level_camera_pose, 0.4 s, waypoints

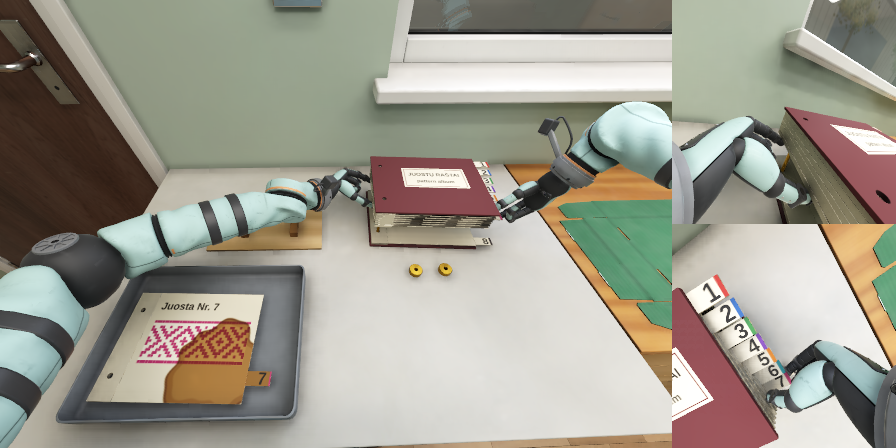R 321 377 347, -87 45 -17, 44 89 10, 7, tips 13 26 105, 13 53 106, 5 37 63. L 78 393 426, 91 42 0, -1 1 -100, 45, tips 11 0 105, 11 -78 106, 5 -37 60. Base. Head -2 31. Camera 454, 1 77 64, 100 -1 0
R580594337413545483544589510007t500500500i500500500m500500500 L519598357591542500499501400045t500500500i500500500m500500500 B500500500 E500500

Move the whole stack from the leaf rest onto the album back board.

R580596337413547483546588510004t500501499i500496499m500500499 L519600356590543500499502400046t502501500i501500500 B501499500
